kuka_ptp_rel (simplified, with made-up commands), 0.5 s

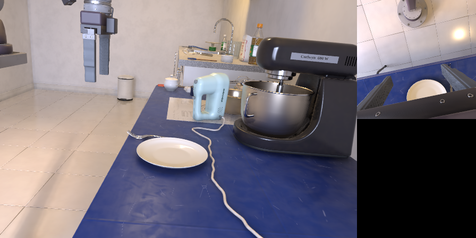R joints 1 25 0 125 0 30 0, 424 -50 960, 0 0 -100, 0 100 0, 110. Camera 620 -744 1073, 3 95 -30, 100 0 9

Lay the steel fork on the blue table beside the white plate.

PTP_REL {A1 -5.17, A2 3.16, A3 -0.72, A4 -0.55, A5 0.18, A6 -6.53, A7 4.42}
GRIP(62.4)
